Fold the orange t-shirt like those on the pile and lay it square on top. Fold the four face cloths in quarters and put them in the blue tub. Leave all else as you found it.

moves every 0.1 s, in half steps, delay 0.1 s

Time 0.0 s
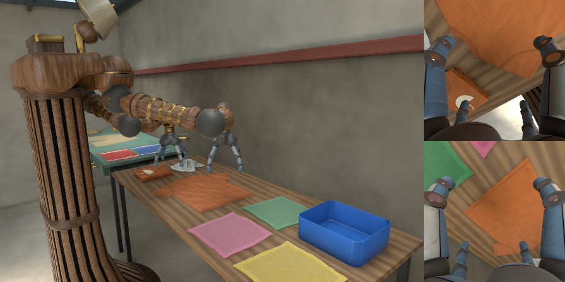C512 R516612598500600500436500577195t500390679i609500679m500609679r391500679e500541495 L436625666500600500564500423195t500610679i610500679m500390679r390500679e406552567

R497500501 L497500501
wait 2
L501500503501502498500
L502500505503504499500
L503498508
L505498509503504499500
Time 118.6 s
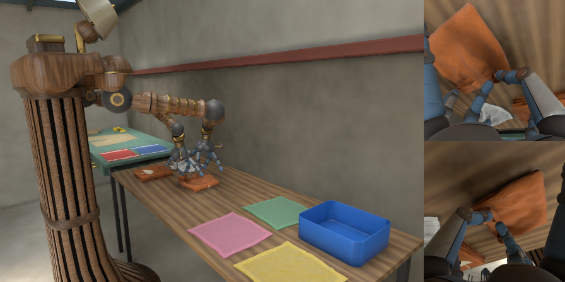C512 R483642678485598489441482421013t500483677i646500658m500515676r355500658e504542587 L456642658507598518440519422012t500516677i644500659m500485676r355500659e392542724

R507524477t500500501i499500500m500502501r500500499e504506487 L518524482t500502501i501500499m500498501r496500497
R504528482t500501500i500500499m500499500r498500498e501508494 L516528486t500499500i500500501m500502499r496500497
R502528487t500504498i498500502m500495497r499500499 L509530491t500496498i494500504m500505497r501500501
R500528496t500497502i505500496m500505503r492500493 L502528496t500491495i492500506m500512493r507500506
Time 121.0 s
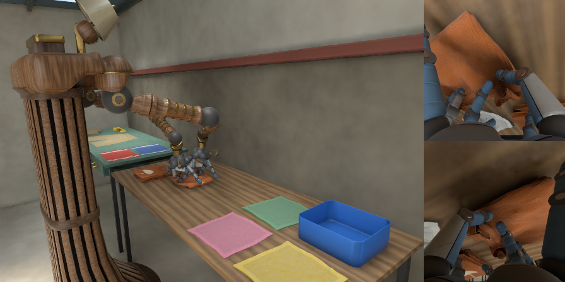C512 R475655687485598490441482421015t500482679i644500660m500517679r357500660e496551597 L450656668507598519440520423016t500518679i646500657m500482679r360500663e383548729

R487502518e487502522 L483502516r497500497
R487504518e487502522 L483504516
R486502520 L483502516r495500496
R488502521 L483502516e486490511
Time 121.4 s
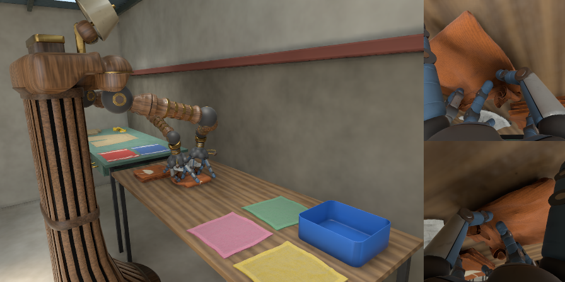C512 R472656692485598490441482421015t500483679i644500660m500517679r357500660e494550602 L447656672507598519440520423016t500518679i646500657m500482679r358500661e379547731

R488502521 L483504516
R490500520 L482502514r499500499
R492488516t500499501 L481490511
R495474515 L485474508
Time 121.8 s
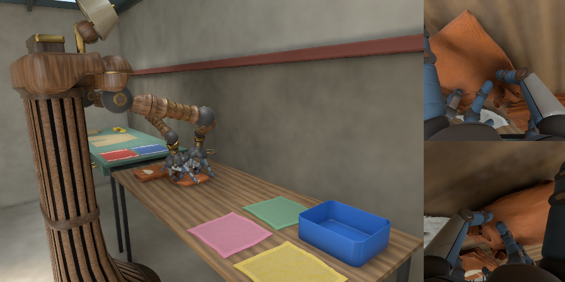C512 R469656696485598490441482421015t500483679i644500660m500518679r357500660e491551606 L443656676507598519440520423016t500517679i646500657m500482679r354500657e376546734

R503462512 L487460500
R508454511 L487454494e496470509
R515450510t500501499 L486452489e502468505
R518450509 L486452484e503472504
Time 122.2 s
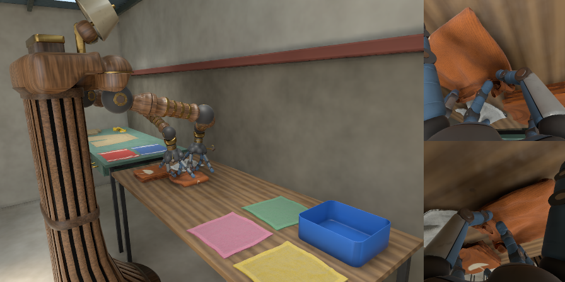C512 R470648700485598490441483421016t500482680i644500660m500517679r357500660e491547608 L440648676508598519440520423016t500518679i646500657m500482679r354500658e373541736

R520458505 L486458482
R519466502 L488468483
R511484501 L495482488
R503496499
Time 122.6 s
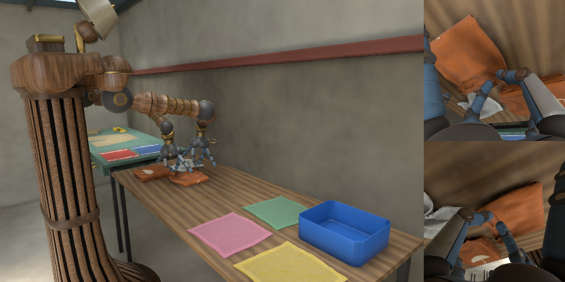C512 R474639701485598490441483421015t500483679i644500660m500517679r357500660e492543608 L438639673508598519440520423016t500518679i646500657m500482679r354500658e373536737

hold
hold
R499500497501504498500t500502500i502500498m500498500r497500497 L489496504497502501500
R500500496501508498500t500503498m500494497r498500498e504492497 L479490507496504503500
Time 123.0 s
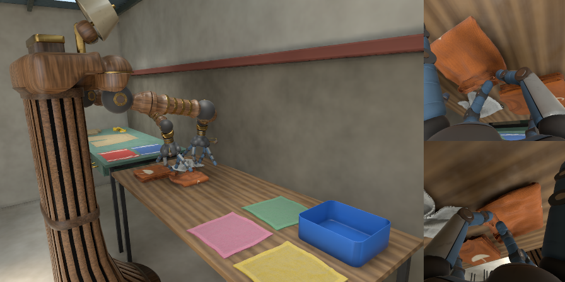C512 R475638701485598490441483421015t500483678i644500660m500517679r357500660e492542608 L438638673507598519440520423016t500518679i646500657m500482679r354500658e373536737

R500498496502510496500t500501500m500498500r497500497 L471486510494506504500
R499498497503512495500t500503498i502500498m500494497r498500498 L467486513494508504500
R500498496501512494500t500506497i499500501m500490495r501500501 L466484515492508503500e455480520
R498498495500514496500t500499501i505500496m500502501r495500496 L463482516491508505500e455472520
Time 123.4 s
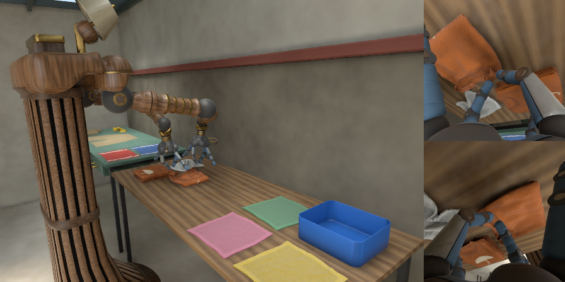C512 R475638701487599492435485425010t500485678i642500661m500514678r358500661e493541607 L432636675506599515436515425016t500518679i646500657m500482679r354500658e366533741

R500498496503514495500i505500496r495500496 L460482518491508505500
R501500494503516495500t500496503i504500496 L456482521491508505500
R501498494503518495500r498500498 L456480525491510505500
R499498493504518493500 L457480528490510506500
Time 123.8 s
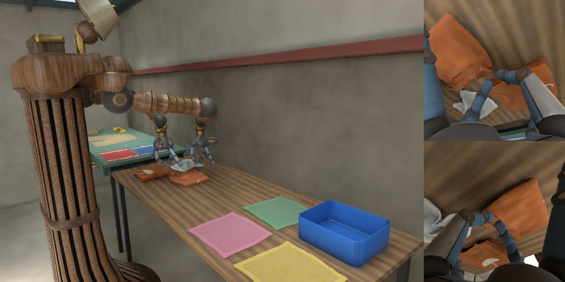C512 R475638700490599494427489433011t500484679i645500658m500515678r355500658e495540605 L423632679504600508431509428016t500518679i646500657m500482679r354500658e354528745

R498498495504518493500 L459482534490510506500e438468514
R498498495504518493500 L461482539493510505500
R499500493502520492500 L460484541496510503500
R497500492502522492500 L460484545499508502500
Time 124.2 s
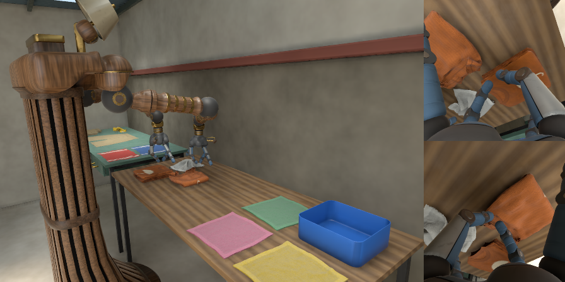C512 R475637700495600498418494444012t500484679i646500657m500516679r354500658e497538602 L414627686501600501425501434016t500518679i646500657m500482679r354500658e339521748

R496498494503522495500 L458484549499508502500e436466504
R498500495503522495500e503492499 L458484551500508500500
R497502492502524496500 L456484550500508500500
R495500493500524500500 L454486553502508501500
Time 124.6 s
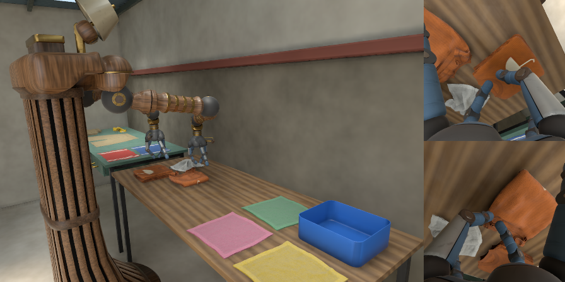C512 R475637699500600500409500458012t500484679i646500657m500516679r354500657e498537601 L405623697501600500421500439016t500518679i646500657m500482679r354500658e324514749

R494502490499524502500 L454486553502510501500
R492502489500526500500 L453486555500510500500e435466488
R490502488500526500500 L450486556500508500500
R489502486500526500500 L450486558502508501500
